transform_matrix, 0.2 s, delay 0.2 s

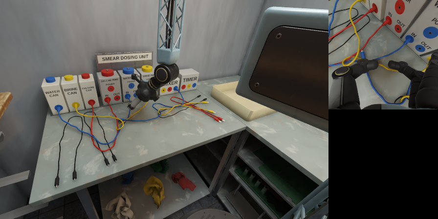R 722 25 888, 60 24 -76, 45 -89 8, 23, tips 0 -24 157, 30 124 158, 0 22 160, -30 124 157. Camera 119 391 1332, 59 -58 -56, -67 -74 7
matrix: 0.660 0.449 0.602 0.722 0.391 -0.890 0.235 0.025 0.641 0.080 -0.763 0.888; gripper: 0.023; thumb: 0.000 -0.024 0.157; index: 0.030 0.124 0.158; middle: 0.000 0.022 0.160; ring: -0.030 0.124 0.157

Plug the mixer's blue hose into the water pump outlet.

matrix: 0.444 0.723 0.530 0.682 0.600 -0.679 0.423 0.074 0.665 0.130 -0.735 0.874; gripper: 0.020; thumb: 0.000 -0.024 0.158; index: 0.030 0.125 0.157; middle: 0.000 0.020 0.160
